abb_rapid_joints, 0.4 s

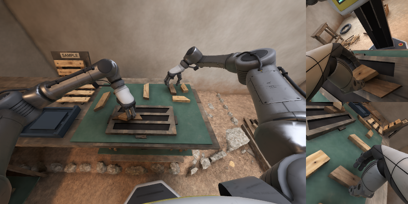R joints 84 52 -107 50 -23 66 84, 733 -258 66, 0 0 -100, 4 100 0, 51, tips 13 17 134, 26 84 136, 7 85 136, -11 43 71. L joints 68 44 -55 110 118 -90 -67, 494 65 87, 0 0 -100, 84 54 1, 34, tips 15 -26 134, 26 -76 135, 7 -76 135, -11 -47 60. Torso joints 643. Base. Head -9 45. Camera 137 -14 523, 69 -11 -71, -16 -99 0
T_ROB_R: MoveAbsJ [83.9,52.4,-106.6,50.3,-22.7,66.3,84.0], vmax, fine, tool0;
T_ROB_R: g_MoveTo 50.8;
T_ROB_R: Set_thumb [13.1,17.3,134.0];
T_ROB_R: Set_index [26.1,84.0,135.7];
T_ROB_R: Set_middle [7.0,84.7,135.7];
T_ROB_R: Set_ring [-10.8,43.1,70.8];
T_ROB_L: MoveAbsJ [68.5,43.6,-54.5,110.0,117.7,-89.7,-67.4], vmax, fine, tool0;
T_ROB_L: g_MoveTo 33.8;
T_ROB_L: Set_thumb [14.6,-26.1,133.8];
T_ROB_L: Set_index [25.8,-76.1,135.2];
T_ROB_L: Set_middle [6.8,-76.1,135.1];
T_ROB_L: Set_ring [-10.8,-46.8,60.4];
Set_torso [643.0];
Set_base [0.0,0.0,0.0];
Set_head [-9.2,45.3];

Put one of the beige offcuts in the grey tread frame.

T_ROB_R: MoveAbsJ [83.9,52.4,-106.5,50.4,-22.7,66.2,84.0], vmax, fine, tool0;
T_ROB_R: g_MoveTo 50.5;
T_ROB_R: Set_thumb [13.2,17.1,134.0];
T_ROB_R: Set_index [26.1,84.2,135.7];
T_ROB_R: Set_middle [6.9,84.8,135.6];
T_ROB_R: Set_ring [-10.8,43.1,70.4];
T_ROB_L: MoveAbsJ [74.3,28.5,-58.3,105.9,118.5,-95.9,-75.3], vmax, fine, tool0;
T_ROB_L: g_MoveTo 19.2;
T_ROB_L: Set_thumb [17.6,-61.2,121.5];
T_ROB_L: Set_index [23.7,-58.1,130.2];
T_ROB_L: Set_middle [6.0,-58.3,128.8];
T_ROB_L: Set_ring [-10.8,-46.9,60.4];
Set_base [0.1,0.2,0.0];
